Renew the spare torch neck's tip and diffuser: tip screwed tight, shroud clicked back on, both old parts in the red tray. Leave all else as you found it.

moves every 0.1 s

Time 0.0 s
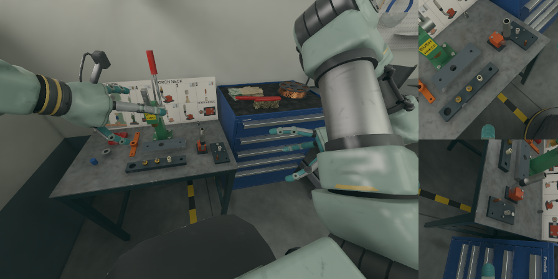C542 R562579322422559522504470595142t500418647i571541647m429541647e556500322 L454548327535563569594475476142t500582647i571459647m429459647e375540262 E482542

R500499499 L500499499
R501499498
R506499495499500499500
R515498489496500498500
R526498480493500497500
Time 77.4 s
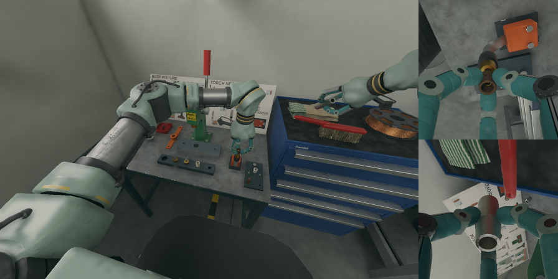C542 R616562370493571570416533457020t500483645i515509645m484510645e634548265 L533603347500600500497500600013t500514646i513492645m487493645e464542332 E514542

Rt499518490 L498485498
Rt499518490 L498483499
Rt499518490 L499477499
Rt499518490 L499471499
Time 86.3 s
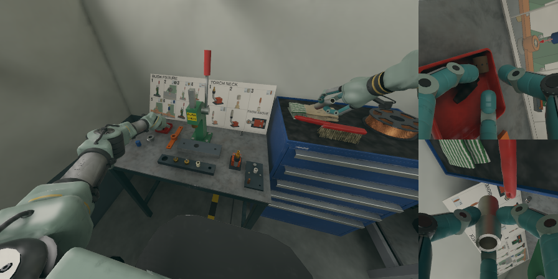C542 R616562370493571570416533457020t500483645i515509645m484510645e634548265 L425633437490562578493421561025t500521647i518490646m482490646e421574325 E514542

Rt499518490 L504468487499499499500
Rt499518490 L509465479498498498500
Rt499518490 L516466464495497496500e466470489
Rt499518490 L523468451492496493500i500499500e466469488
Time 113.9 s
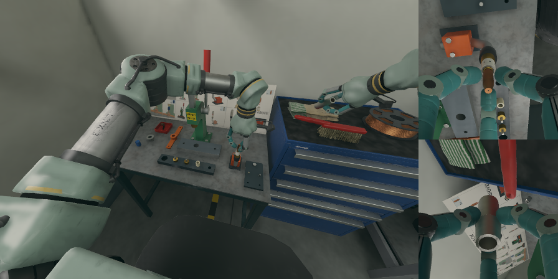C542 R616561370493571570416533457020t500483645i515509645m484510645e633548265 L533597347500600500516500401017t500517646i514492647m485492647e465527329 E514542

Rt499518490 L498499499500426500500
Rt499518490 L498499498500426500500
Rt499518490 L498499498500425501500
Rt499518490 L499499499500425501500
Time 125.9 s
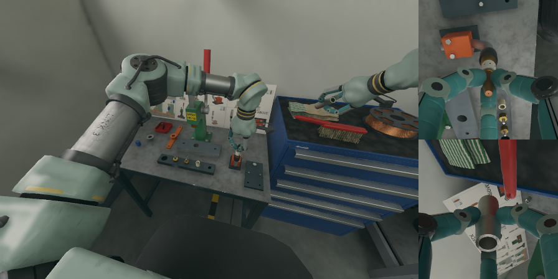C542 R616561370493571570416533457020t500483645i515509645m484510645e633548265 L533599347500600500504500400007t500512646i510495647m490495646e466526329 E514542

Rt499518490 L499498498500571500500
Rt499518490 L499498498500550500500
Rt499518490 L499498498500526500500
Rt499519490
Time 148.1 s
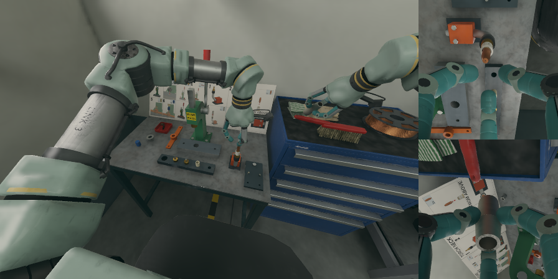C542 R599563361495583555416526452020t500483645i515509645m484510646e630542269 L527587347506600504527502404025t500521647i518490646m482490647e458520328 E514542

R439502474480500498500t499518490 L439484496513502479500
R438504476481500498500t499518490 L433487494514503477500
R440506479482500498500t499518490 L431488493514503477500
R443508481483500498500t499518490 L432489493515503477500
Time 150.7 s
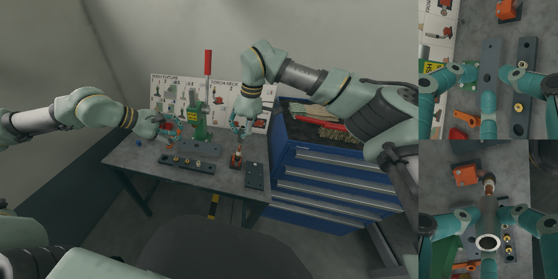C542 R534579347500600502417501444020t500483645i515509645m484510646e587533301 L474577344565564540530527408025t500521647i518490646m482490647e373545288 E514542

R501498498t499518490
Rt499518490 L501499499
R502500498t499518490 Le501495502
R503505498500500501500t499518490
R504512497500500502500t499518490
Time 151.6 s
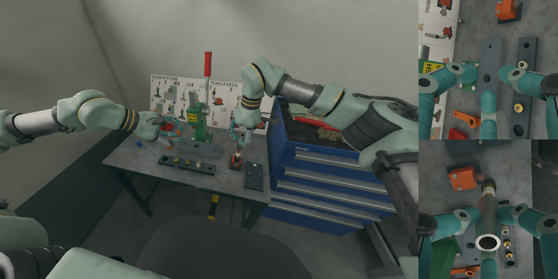C542 R535589346498600501417499444020t500483645i515509645m484510646e589540301 L474579344565564540530527408025t500521647i518490646m482490647e373546288 E514542

R500518498t499518490
R501515499t499518490
R501512499t499518490
R501511498t499518490
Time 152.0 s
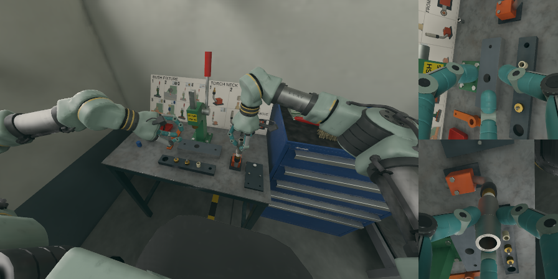C542 R535595347499600501417500444020t500483645i515509645m484510646e590544301 L474579344565564540530527408025t500521647i518490646m482490647e373546288 E514542

R501511498t499518490m526486483
R501510498t499518490
R501506499t499518490
Rt499518490m526485483
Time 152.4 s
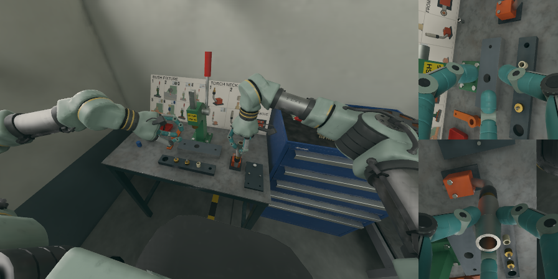C542 R535599346499600501417500444020t500483645i515509645m484510646e590547301 L474579344565564540530527408025t500521647i518490646m482490647e373546288 E514542

Rt499518490
Rt499518490
Rt499518490
Rt499518490
R501501498t499518490
R501505498t499518490
R501507498t499518490
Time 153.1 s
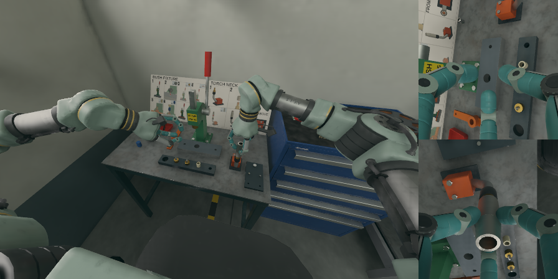C542 R535600346498600501417499444020t500483645i515509645m484510646e591548301 L474579344565564540530527408025t500521647i518490646m482490647e373546288 E514542

R500508499t499518490
R501507499t499518490
R501509498t499518490
R501510498t499518490
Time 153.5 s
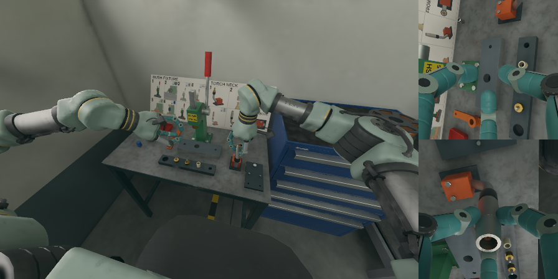C542 R535602347498600502417500444019t500483645i515509645m484510645e591549302 L474579344565564540530527408025t500521647i518490646m482490647e373546288 E514542

R501511498t499518490m525485484
R501513498t499518490
R501514498t499518490m524485484
Rt499518490
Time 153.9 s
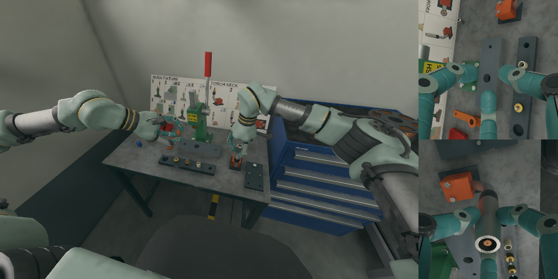C542 R535604347498600502417500444019t500483644i515509644m484510645e591551302 L474579344565564540530527408025t500521647i518490646m482490647e374546289 E514542

R501510498
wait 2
R501506498
R501502498
R501498498
R501495498
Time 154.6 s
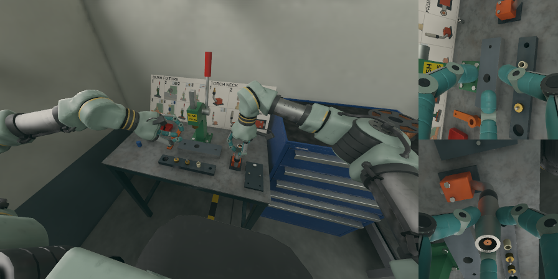C542 R535603347498600502417500444019t500482644i515509644m484510645e591550302 L474579344565564540530527408025t500521647i518490646m482490647e374546289 E514542

Rt500518491i477486485m525485484
hold
hold
R501498498
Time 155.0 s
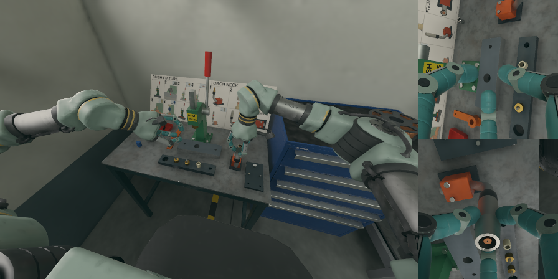C542 R535603346498600501417499444020t500482645i515509645m484509645e591550301 L474579344565564540530527408025t500521647i518490646m482490647e373546288 E514542

R501499498t500514493i482490489m519489488 L501498498
Rt500505498i494496497m507496497
Rt500499500i501500500m499500500
Rt500498500i502501500m498501500
Rt500497500i503502500m498501500
Rt500496500i503502500m497502500
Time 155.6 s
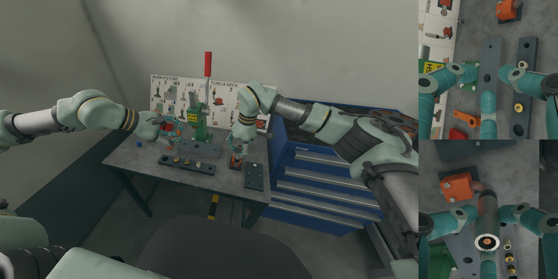C542 R535603346498600501417500444025t500479645i517510645m481511646e591550301 L474579344565564540530527408025t500521647i518490646m482490647e373546288 E514542

Rt500490501i509505501m491505500
hold
Ri507504501
R501499499m498502501
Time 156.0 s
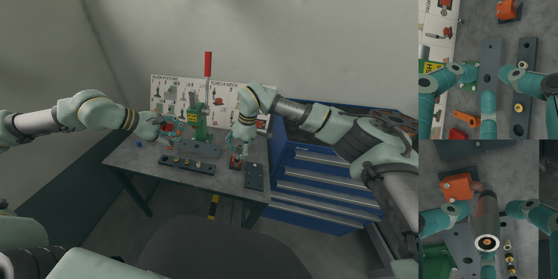C542 R535603346499600501417500444044t500470646i525514646m473515646e591550301 L474579344565564540530527408025t500521647i518490646m482490647e373546288 E514542

R501497499t500497500i504502500m498502500
R501487499m498501500
R501474498t500496500i504502500m497502500
R501459498t500496500i504502500m496502500
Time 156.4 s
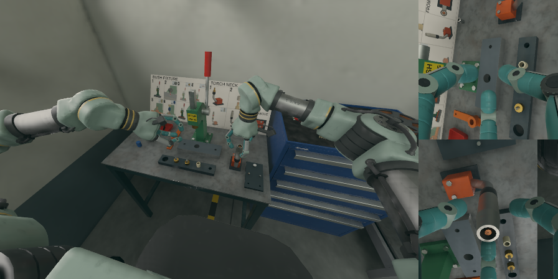C542 R535598346499600501417500444052t500466646i529517646m471517646e590548301 L474579344565564540530527408025t500521647i518490646m482490647e373546288 E514542

R500450498t500495500i504503500m496502500
R500445499t500495500i504503500m495502500
R500445499t500496500i504502500m496502500
R501453499t500497500i503502500m497502500
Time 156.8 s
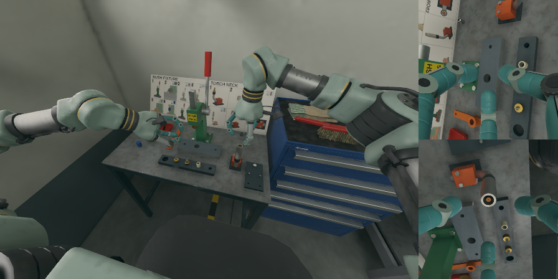C542 R535580347498600501417500444063t500460646i534520646m466519646e589535301 L474579344565564540530527408025t500521647i518490646m482490647e373546288 E514542

R500464498t500498500
R501478498
hold
hold
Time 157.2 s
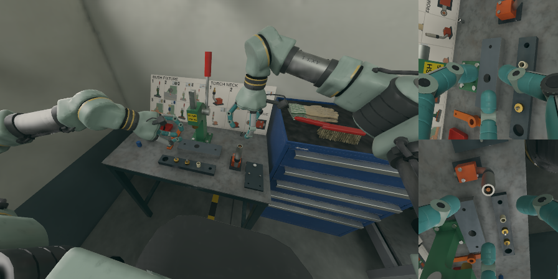C542 R535573347498600501417499444065t500459646i535521646m465520646e587528300 L474579344565564540530527408025t500521647i518490646m482490647e373546288 E514542

hold
hold
hold
hold
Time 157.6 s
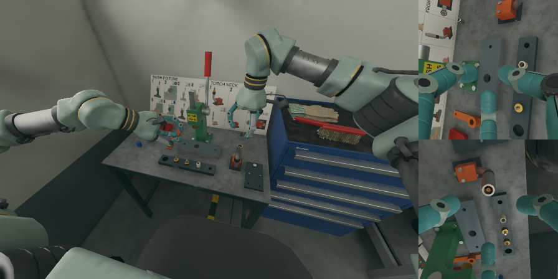C542 R535573347498600501417500444066t500459646i535521646m465520646e587528300 L474579344565564540530527408025t500521647i518490646m482490647e373546288 E514542

hold
hold
hold
hold
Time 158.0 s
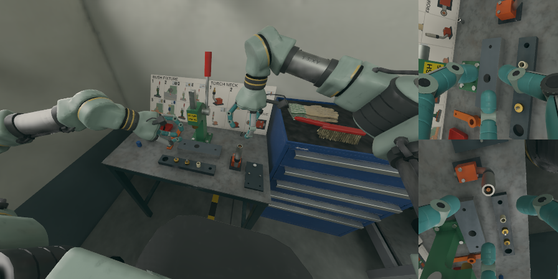C542 R535573347499600501417500444066t500459646i535521646m465520646e587528300 L474579344565564540530527408025t500521647i518490646m482490647e373546288 E514542

done
